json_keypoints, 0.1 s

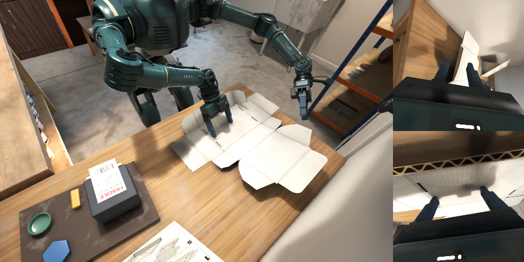R 488 -49 18, 55 4 -83, -8 100 0, 99. L 690 176 102, 60 -68 -41, -20 -63 75, 40. Base. Camera 763 -486 610, -43 45 -78, 67 74 5
{"right": {"points": [422.0, -54.0, 118.1, 493.1, -108.2, 18.5, 483.5, 10.1, 18.0]}, "left": {"points": [618.1, 258.0, 152.1, 684.0, 157.0, 124.8, 696.2, 194.8, 80.0]}, "base": [0.0, 0.0, 0.000]}

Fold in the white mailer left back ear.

{"right": {"points": [420.6, -51.8, 109.0, 490.2, -107.2, 8.7, 478.6, 11.8, 6.2]}, "left": {"points": [639.7, 231.5, 142.1, 703.1, 128.9, 114.7, 716.5, 166.6, 70.1]}, "base": [0.0, 0.1, 0.000]}
